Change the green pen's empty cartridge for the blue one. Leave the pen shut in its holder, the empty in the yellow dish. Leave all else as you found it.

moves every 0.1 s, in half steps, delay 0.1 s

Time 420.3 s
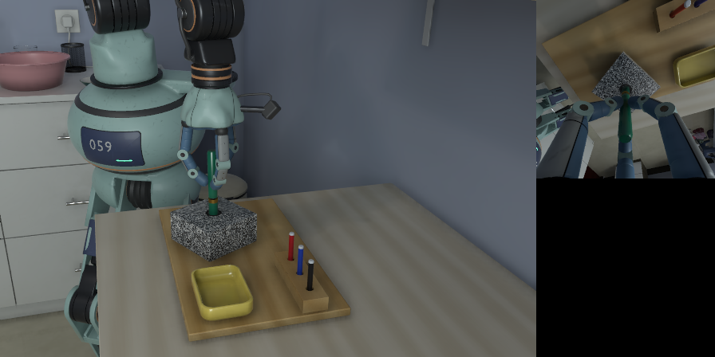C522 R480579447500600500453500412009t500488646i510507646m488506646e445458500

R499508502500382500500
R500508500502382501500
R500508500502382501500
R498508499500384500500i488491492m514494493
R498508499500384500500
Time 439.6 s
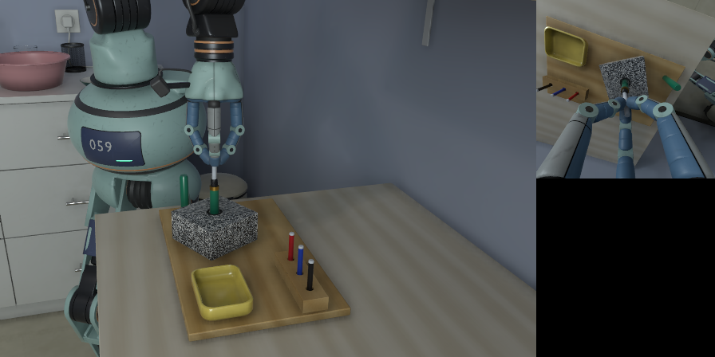C522 R480571451500599490492510599002t500492646i508505646m492504646e443450508

R499496502
hold
R499496502
Rm516492489
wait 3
R491496496503508493500
R479494492506514485500
R479496488510516485500
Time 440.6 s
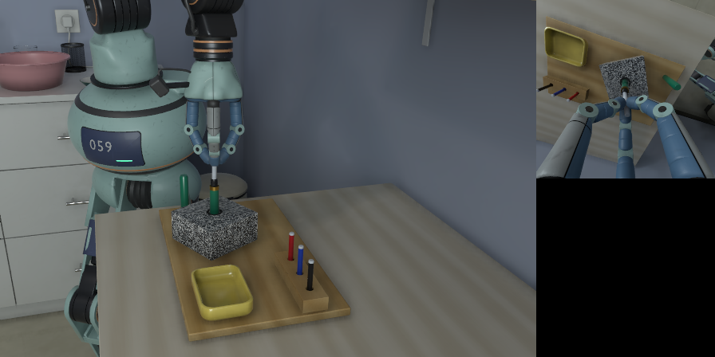C522 R479571451502600490495510599002t500492646i508505646m492504646e442450509

R486498486512514490500
R493498489510510495500
R496500494505506498500
R496498499500500500500
R499498504497496501500
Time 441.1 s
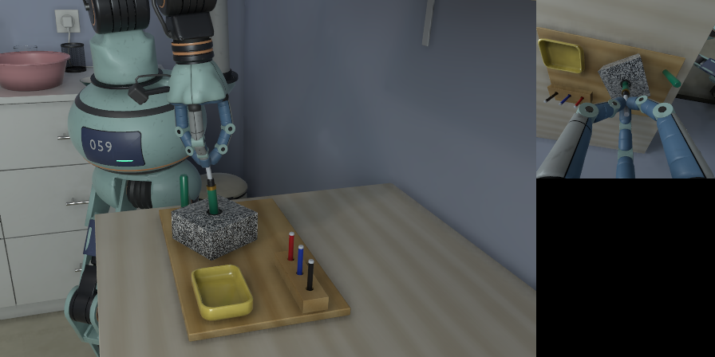C522 R477570448510599498506501600002t500492646i508505646m492504646e439451506

R505498510492492503500
R510498514488488508500
R516498515489484513500
R522500510491482518500
R525500503499482521500
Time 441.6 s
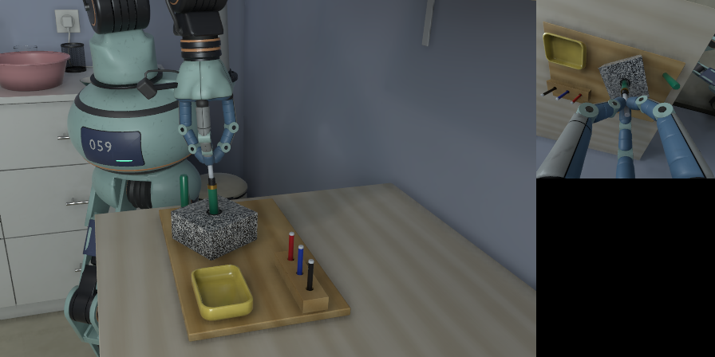C522 R478570451505600492497509600002t500492646i508505646m492504646e440449509

R523500496506484519500
R519502490508486514500
R513502488509486510500
R509500488509490505500
R505500491507494503500
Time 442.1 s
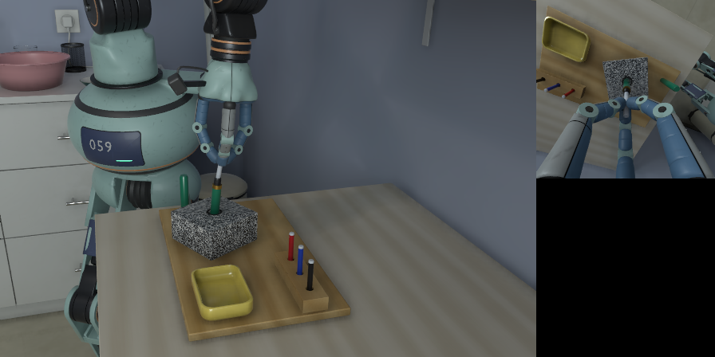C522 R483570449491599495481503598002t500492646i508505646m492504646e448454506

R503500497502500501500
R500500504496504499500
R496500509491508495500i484490489m517493489
R491500512489512489500
R484500513490516486500
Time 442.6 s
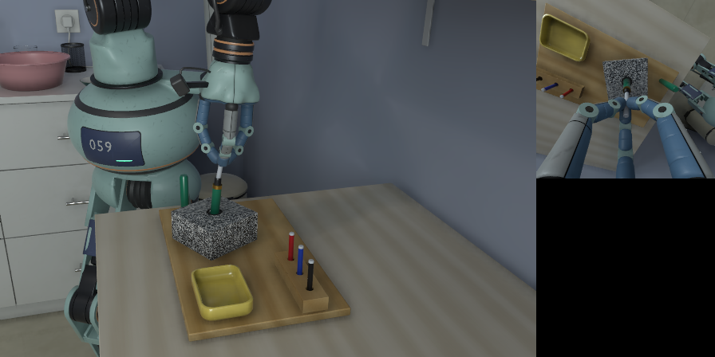C522 R483570449491599495482503598002t500492646i508505646m492504646e448454506

R479500509493516485500
R485500505496510488500
hold
hold
hold
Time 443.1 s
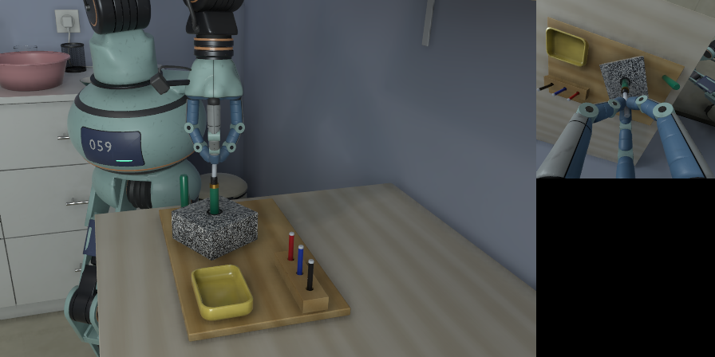C522 R480570451500599489493511599001t500492646i508505646m492505646e442450509

hold
R502500494505500504500
R504500489508500507500
R507500488510500508500
R508498490509500510500
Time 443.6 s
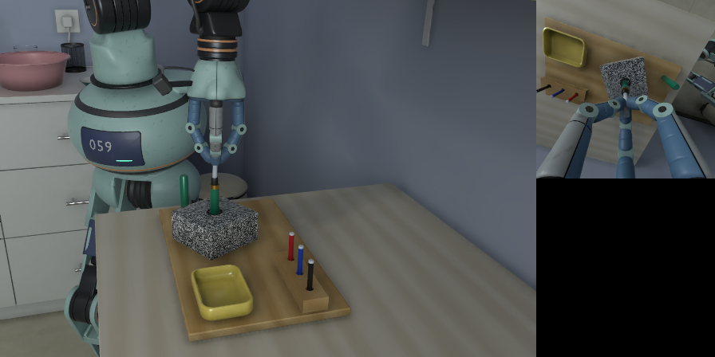C522 R480570450497600493492506600001t500492646i508505646m492505646e444451507

R512500492508500512500
R514500492508500512500
R512500496505500510500
R509500499
R506500500499500502500
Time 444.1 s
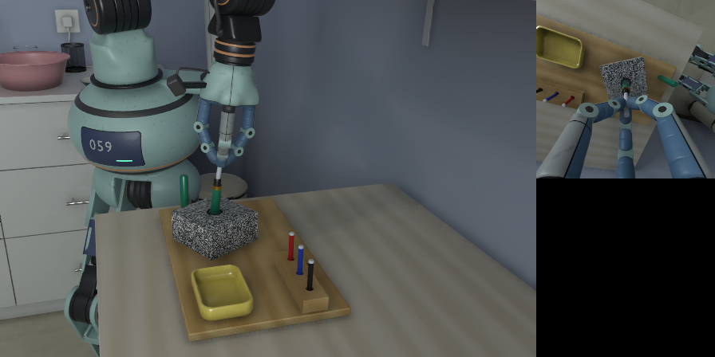C522 R483570448487599500492499600001t500492646i508505646m492505646e449456503

R506500500
hold
hold
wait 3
R504496500500500500500
R507494498501500503500
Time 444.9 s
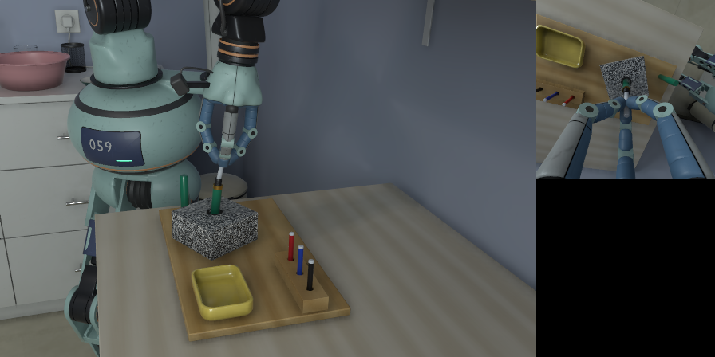C522 R484570448487599500492499600002t500492646i508505646m492505646e450457503

R507492498
R509490499499500502500
R510490502
R510490502499500502500
hold
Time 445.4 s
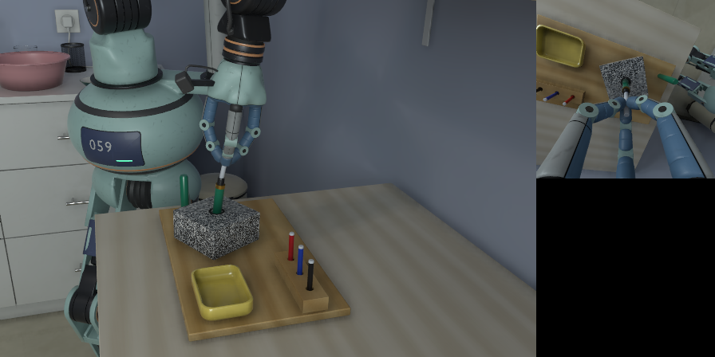C522 R485569448485599500493499600002t500492646i508505646m492505646e451458503

hold
hold
R500500500t501511494m516492490
hold
hold
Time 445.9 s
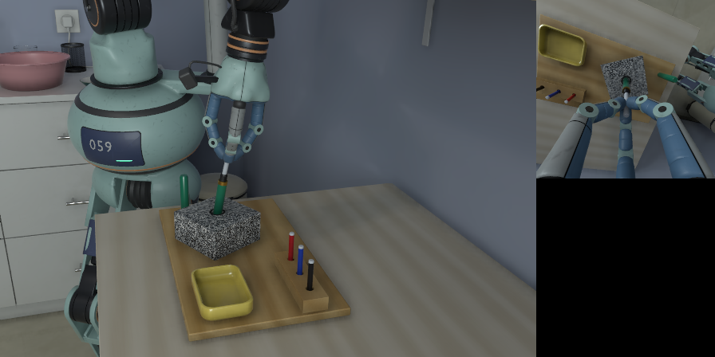C522 R486568448484599500493499600002t500492646i508505646m492505646e452458504

R496502499501500498500
R490504498500500496500
R485504499499500491500
R485504499500500489500
R485506499500500489500
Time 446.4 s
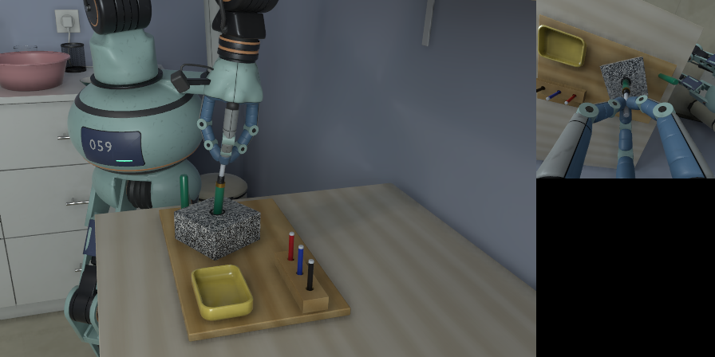C522 R484569448489599500492499600002t500492646i508505646m492505646e450457504

R487508499500500489500
R489510502501500487500
R487510501501500487500
R492506499501500492500
hold
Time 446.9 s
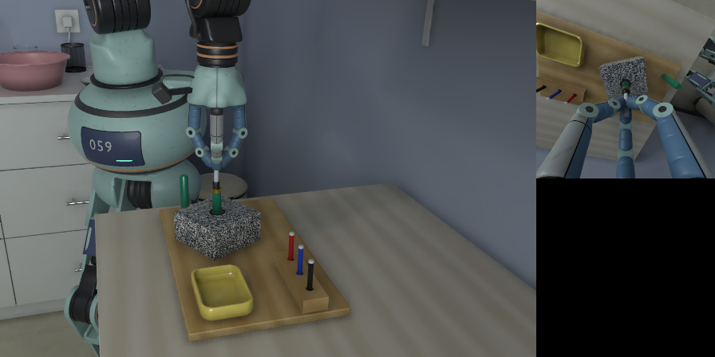C522 R481571448499600500492500600002t500492646i508505646m492505646e445455504

hold
hold
hold
R508496501500500506500
R516496502499500513500
R517498500499500513500
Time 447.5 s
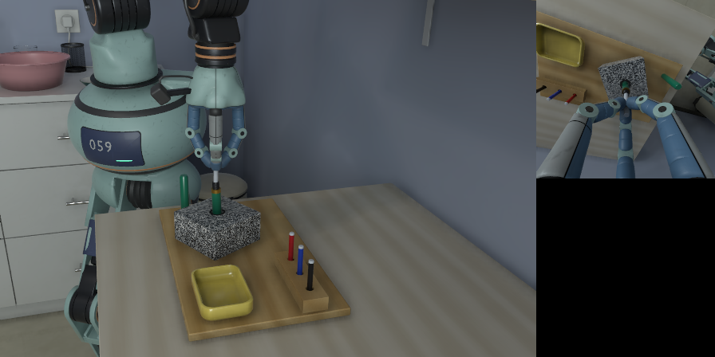C522 R481571448498600500492499600002t500492646i508505646m492505646e445455504

R515500499498500510500
R511500500500500506500
R511498500
hold
R504496501498502499500
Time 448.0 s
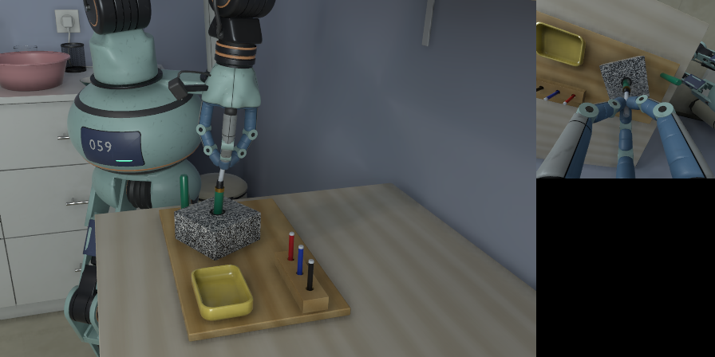C522 R484571448490599500493499600002t500492646i509505646m492505646e449457503

R500494513491510495500
R493494523485518490500t501511494i483492489m515492490
R485494522486522486500
R475496516491524484500
R470498501498524482500
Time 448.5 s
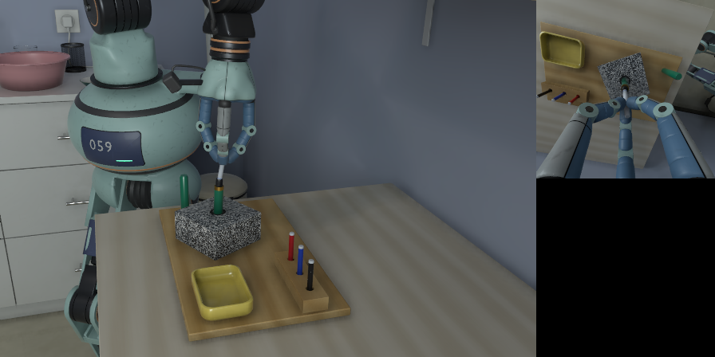C522 R483570452496600492504508600002t500492646i508505646m492505646e446452508

R469500491505524481500
R475500482514524486500
R484500475519524490500
R496500471520524499500
R507502471519524507500
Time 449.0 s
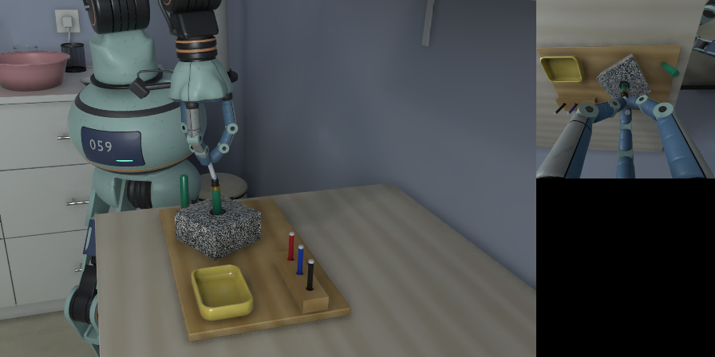C522 R477570449509600498528499596001t500492646i508505646m492504645e439451506

R519502477516524515500
R526502486510524519500
R531502497501524520500
R531502509493524519500
R525502520486524514500
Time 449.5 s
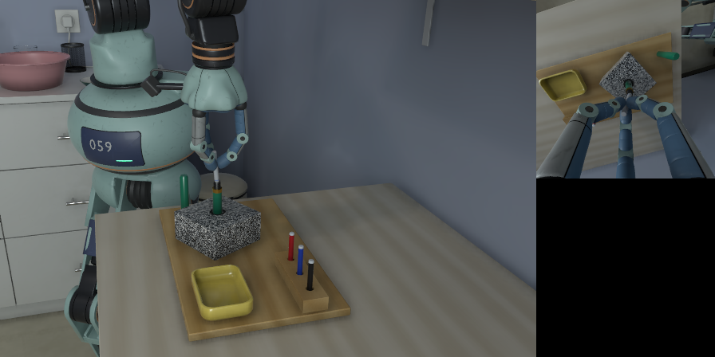C522 R481570444498600509550493586001t500492646i509504646m493505645e446459499

R517500523484522509500
R508500518490512505500t501509495i485494492m513493493
R503500508495504502500t501507496i487496493m510494494
Rt501507497
Rt501507496
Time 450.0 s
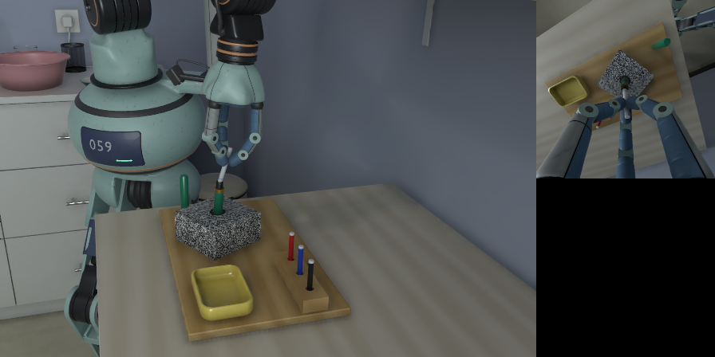C522 R485570448490600500562506578002t500492646i508505646m492505646e449456504

Rt501507496m511494493
hold
hold
R494500500501500496500
R487498499500500494500
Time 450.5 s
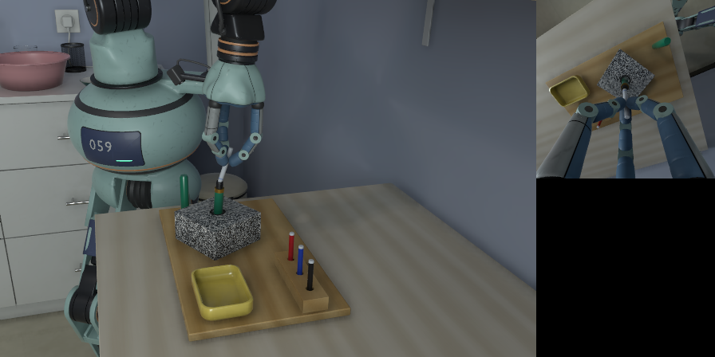C522 R485570448490600500562506578002t500492646i508505646m491505646e449456504

R483496500501500492500
R485494499501500492500
R487492499501500492500
R487490499499500491500
hold
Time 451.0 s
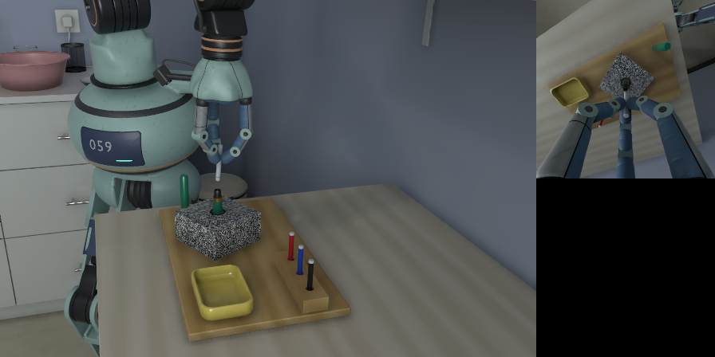C522 R481568448497600500563502578002t500492646i508506646m491505646e445454505

hold
hold
hold
hold
R500496494500498500500t501506497i489494494
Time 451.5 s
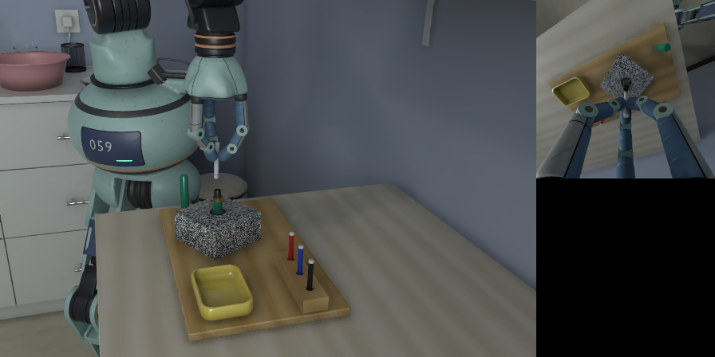C522 R481568448500600500563500578002t500492646i508506646m491505646e443453505

R502494484498492499500t501505497i490495494m510495494
R505498465493484497500t501505498i490495495m510496495
R506500445488478498500t501505498m509496495
R508500433486472497500t501505498
R509500424484468498500t501505498
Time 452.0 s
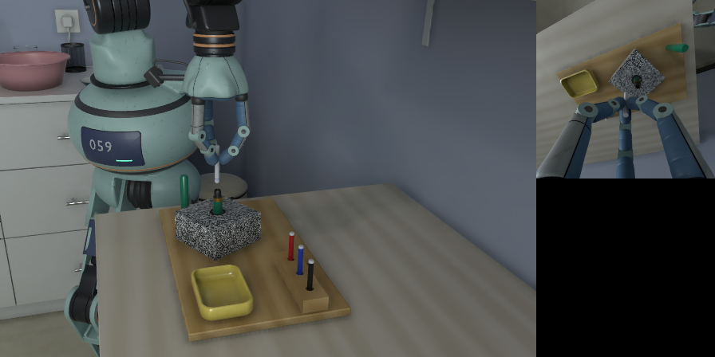C522 R481567441501600495554504584003t500491646i508505646m491504646e444455503

R509504426483468500500t501506497i490495494
R507508430483468500500
R507516436483470500500t501507497m511496495
R507526441481470499500t501506497
R507538447477472500500t501506497
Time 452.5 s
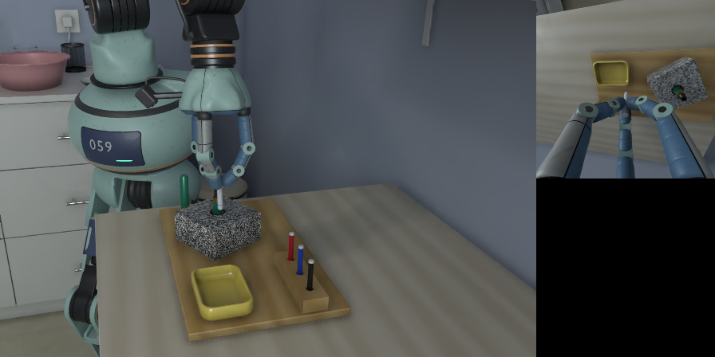C522 R484569421505598482527516595002t500491647i508505646m491504646e445462496

R506550451474474501500t501506497
R505556459476478502500
R504554467478480500500
R503542480483486500500
R502526490489492500500
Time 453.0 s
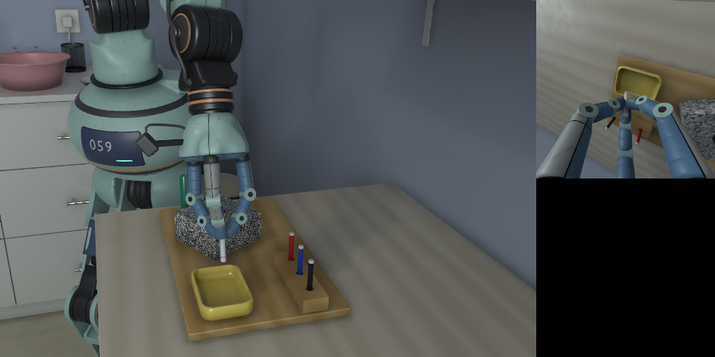C522 R486581407510593464504536593002t500491647i508505646m491505647e447470490

R500510496
R499504497
hold
hold
R500510496
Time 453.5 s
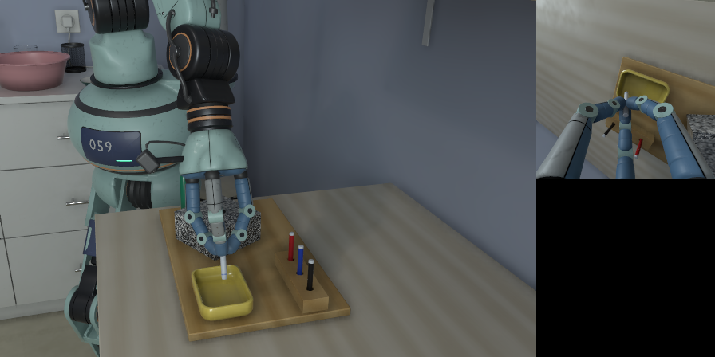C522 R486585406512591460501540591002t500491647i508505646m491505647e448472489

R499520491
R497534490
R498542493
R499536497
R500524500t500505498i493496496m508497496
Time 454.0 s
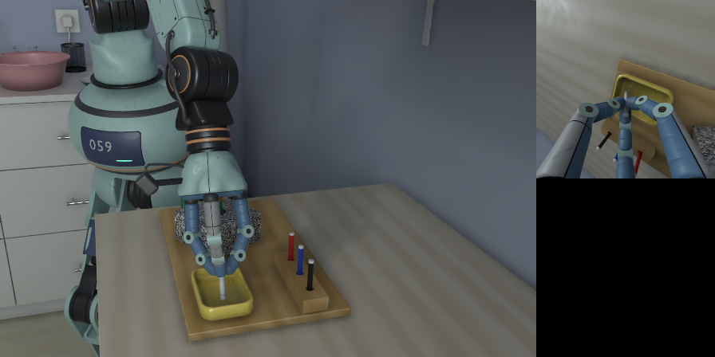C522 R485593404512591460501540592002t500491647i508505646m491505647e448477486

Rt500502500i498499499m503499499
R500502500500498500500t500499500i501501500m499501500
Rt500497500i502502500m497502500
Rt500495500i504502500m496502500
R500502500t500490500i509505500m492505500
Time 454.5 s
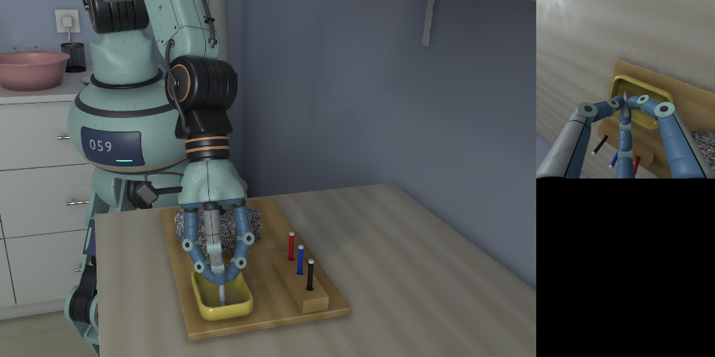C522 R485594404512591460500540591007t500489647i510507646m489506647e449479485

Ri506503501m494504500
hold
Rt500499500i501500500m499501500
hold
R500498500
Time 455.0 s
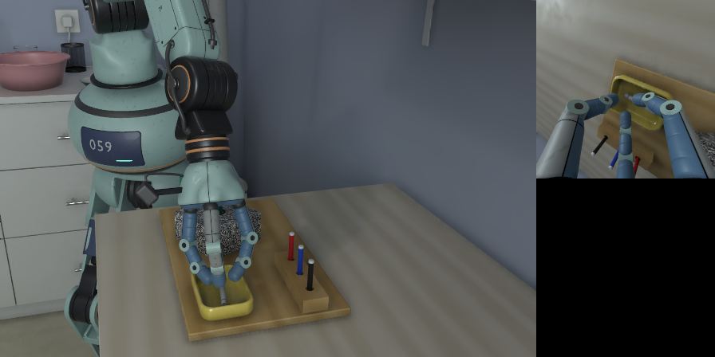C522 R485595404512591460500540591023t500480647i516510647m483510647e449479484

R501486503500502500500
R500470506499506497500
R499446513500512496500
R500426522503516493500t500495500i505503500m496503500
R499432536509520493500t500483500i515509500m485508500
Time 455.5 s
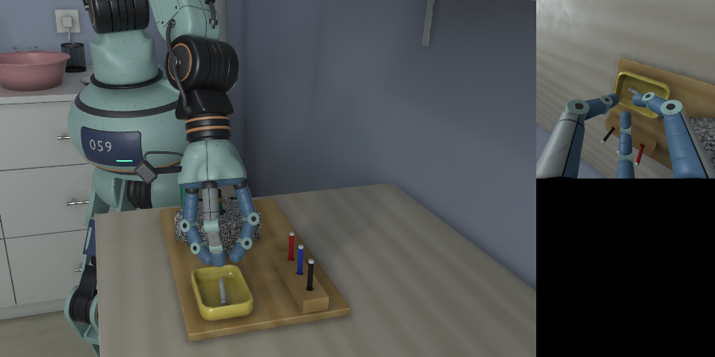C522 R485586406512590459507540591023t500480647i517510646m483510647e448474487

R496452545513524494500t500472500i525514500m476514500
R495474552517526494500t500466499i531517500m469518500
R497490554521526495500t500464499i533519499m467519499
R495498558522528498500t500474499i526515499m474515499
R496500561524528498500t500483499
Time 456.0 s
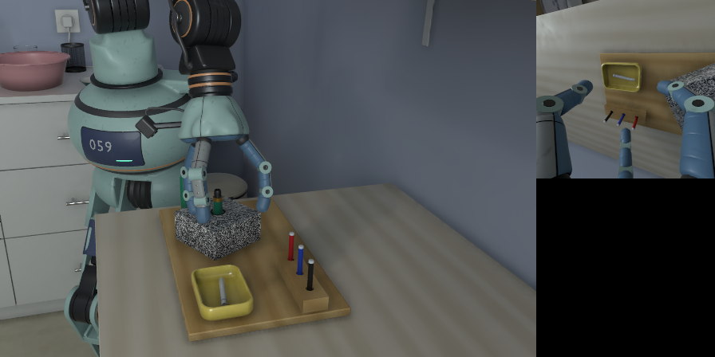C522 R484577420509595470531526592113t500435647i555532647m445532648e446463495

R495502564524528498500t500493500
R495500564522530500500
R495502564521530501500
R496502562522528504500
R494502560520528503500
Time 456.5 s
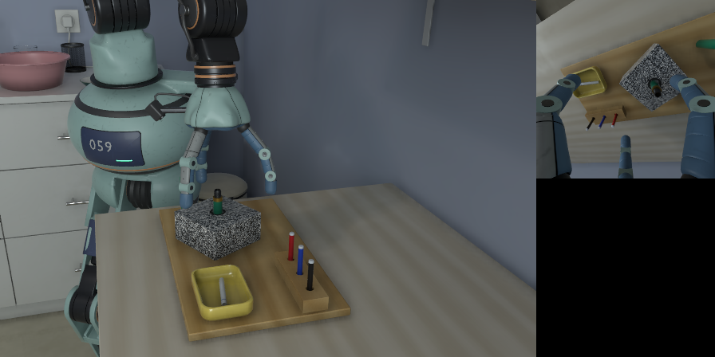C522 R483577438503599488556508583135t500424647i565538646m435538647e446459499

R497502554518524503500
R496502539514518503500
R498500523507512503500
R498500510
hold
